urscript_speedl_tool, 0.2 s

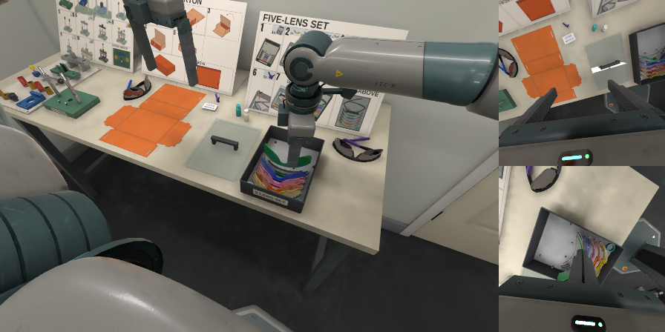R 108 451 388, 3 100 -1, -10 -1 -99, 2. L -193 303 551, 0 100 0, 85 0 -52, 128. Base. Camera 523, 0 77 64, 100 0 0

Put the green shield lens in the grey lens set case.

speedl(in_tool([-0.007, -0.002, 0.078, -0.01, 0.01, -0.01]), a=5) # right
rq_move(255) # right
speedl(in_tool([0.000, -0.002, 0.001, 0.00, 0.00, 0.00]), a=5) # left
rq_move(0) # left
set_base([0.000, 0.000, 0.00])
